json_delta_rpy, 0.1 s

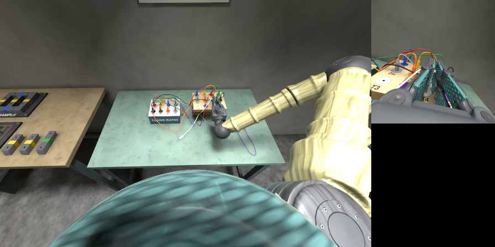R 679 -375 210, 97 -25 0, -25 -97 1, 6. Base. Head -16 53. Camera 120 -21 808, 58 -17 -80, -28 -96 0

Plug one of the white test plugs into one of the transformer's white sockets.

{"arm": {"position": {"x": 0.5, "y": 0.5, "z": -3.0}, "rotation": {"roll": 0.1, "pitch": 0.3, "yaw": 0.0}, "grip": 0.00}}
